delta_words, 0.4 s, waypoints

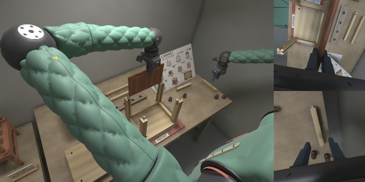R 636 887 947, 0 100 0, 85 0 53, 46. L 76 593 681, 0 100 0, -53 0 85, 12. Base. Camera 998, 1 74 67, 100 -1 0

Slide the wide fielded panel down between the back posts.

R right 0 L left 1 down 9 near 1 tipaway 0 close 11 B500500500
